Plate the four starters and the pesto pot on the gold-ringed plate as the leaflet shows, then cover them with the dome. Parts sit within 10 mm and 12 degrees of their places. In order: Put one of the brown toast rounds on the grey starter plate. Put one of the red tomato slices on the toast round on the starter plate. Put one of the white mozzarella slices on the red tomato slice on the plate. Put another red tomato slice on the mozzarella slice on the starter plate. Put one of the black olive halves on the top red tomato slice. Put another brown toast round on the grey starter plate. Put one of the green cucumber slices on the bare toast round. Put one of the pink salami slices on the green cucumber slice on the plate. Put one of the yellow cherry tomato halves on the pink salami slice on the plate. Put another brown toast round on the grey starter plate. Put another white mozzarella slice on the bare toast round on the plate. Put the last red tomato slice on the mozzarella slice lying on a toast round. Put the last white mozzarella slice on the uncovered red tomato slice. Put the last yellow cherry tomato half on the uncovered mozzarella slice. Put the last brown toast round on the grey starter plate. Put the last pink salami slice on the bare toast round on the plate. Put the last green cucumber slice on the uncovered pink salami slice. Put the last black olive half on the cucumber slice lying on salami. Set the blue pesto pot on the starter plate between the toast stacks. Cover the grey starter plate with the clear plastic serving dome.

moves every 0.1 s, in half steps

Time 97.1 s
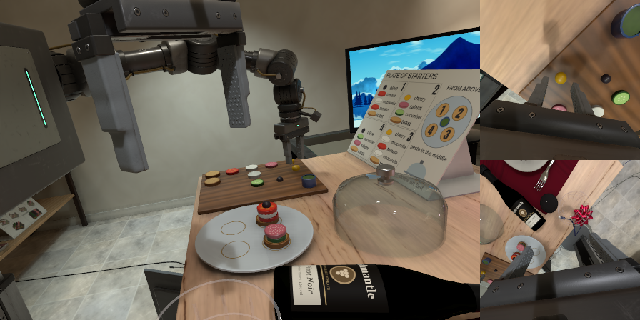C517 R490515310500600500439500420110e462432254 L534580473500600500421500438044e476487472

L500534496
L503520499500500500477
L500510500
L498504499
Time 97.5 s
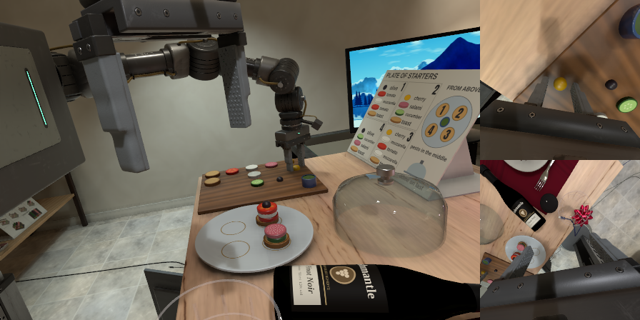C517 R490515310500600500439500420110e462432254 L534585473500600500421500438039e476491471

hold
hold
hold
L501498498
